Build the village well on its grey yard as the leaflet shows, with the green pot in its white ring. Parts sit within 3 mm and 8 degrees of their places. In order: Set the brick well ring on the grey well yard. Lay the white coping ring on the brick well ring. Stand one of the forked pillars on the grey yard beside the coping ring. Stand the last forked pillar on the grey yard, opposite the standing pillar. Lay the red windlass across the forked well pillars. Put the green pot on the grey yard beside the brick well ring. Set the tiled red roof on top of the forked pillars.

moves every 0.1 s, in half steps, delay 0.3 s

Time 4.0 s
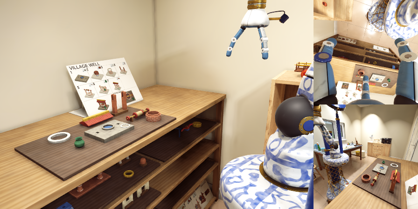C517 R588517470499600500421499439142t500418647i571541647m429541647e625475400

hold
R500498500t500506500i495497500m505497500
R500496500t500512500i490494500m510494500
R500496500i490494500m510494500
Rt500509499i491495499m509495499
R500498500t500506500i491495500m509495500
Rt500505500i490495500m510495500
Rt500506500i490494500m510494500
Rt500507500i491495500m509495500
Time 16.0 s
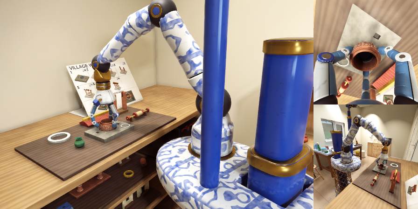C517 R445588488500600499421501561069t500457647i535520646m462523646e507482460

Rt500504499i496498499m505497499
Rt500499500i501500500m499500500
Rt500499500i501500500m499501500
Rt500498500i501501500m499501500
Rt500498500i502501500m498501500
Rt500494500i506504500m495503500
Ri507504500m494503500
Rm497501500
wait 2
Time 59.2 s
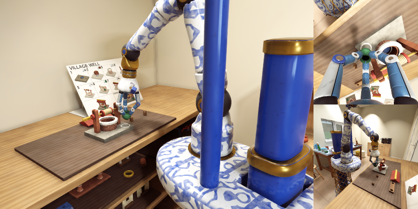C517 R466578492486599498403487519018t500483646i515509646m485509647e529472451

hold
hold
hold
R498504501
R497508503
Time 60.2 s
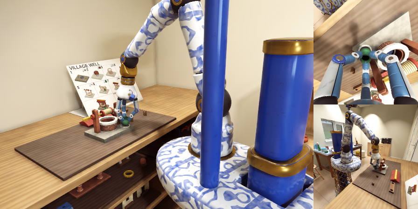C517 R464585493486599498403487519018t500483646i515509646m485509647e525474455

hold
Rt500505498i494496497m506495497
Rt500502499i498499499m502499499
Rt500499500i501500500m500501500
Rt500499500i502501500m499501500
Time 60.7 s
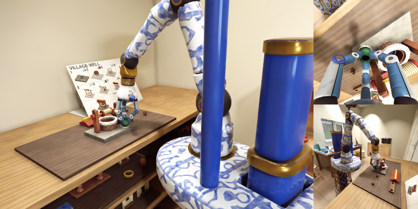C517 R464585493486599498403487519018t500483646i515509646m485508647e525474455

Rt500498500i502501500m499501500
Rt500497500i502501500m498501500
Rt500494500i505503500m495503500
Rt500493500i506503500m493504500
hold
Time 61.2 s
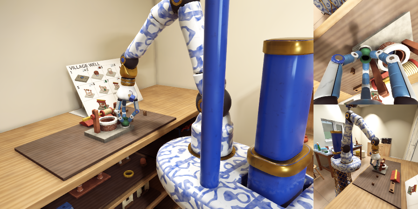C517 R464585493486599498403487519023t500481647i517510646m483510647e525474455

hold
hold
hold
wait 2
R501486502
R503470500
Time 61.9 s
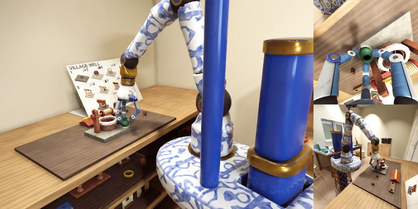C517 R464585493486599498403487519038t500473647i523513646m476514647e525474455

R510456499
R514444498
R511428501
R500422506499500498500m501499499
R464438526499508496500t500504499i496498499m506496498
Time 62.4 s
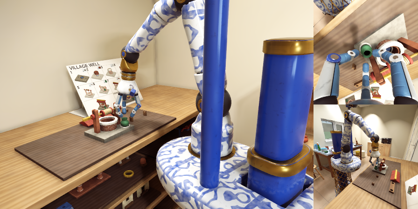C517 R466578493486599499403486519038t500473647i523513646m476514647e528472452

R429462546499518493500t500502500i499499500m502499500
R414486556498524491500t500504498i495497498m505497498
R411500559499524493500t500499501i501501501m499501501
R411510559499524493500i501501501
R409522557500526494500t500498501
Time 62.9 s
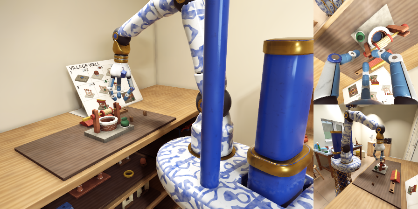C517 R457562500489599499404490528032t500476646i521512646m480512646e528472452

R411534556500526494500
R418546552500526494500
R431564546503526495500
R446574536503522495500
R466566522503514497500
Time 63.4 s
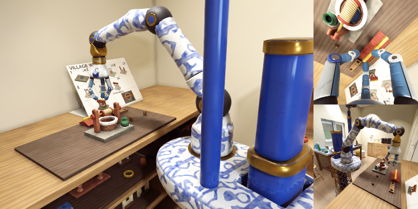C517 R434567515497600498413498549034t500475647i521512647m479512647e504488469

R485550510
R496526501501502502500
R500510500
hold
R500500500
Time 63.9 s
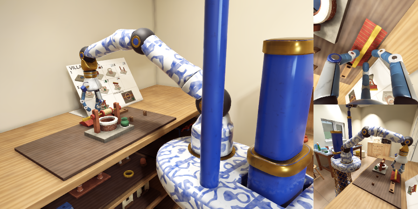C517 R424582522500600500421500561034t500475647i521513647m479512647e490505476

R499502498
R500512497
R500524497
R502528499
R502526499
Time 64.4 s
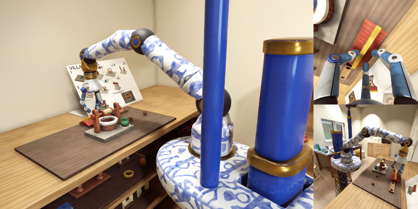C517 R424583522500600500421500561034t500475647i521513647m479512647e490506476

R500516500
hold
hold
Rt500503500i497498500m503498500
Rt500505500i495497500m505497500
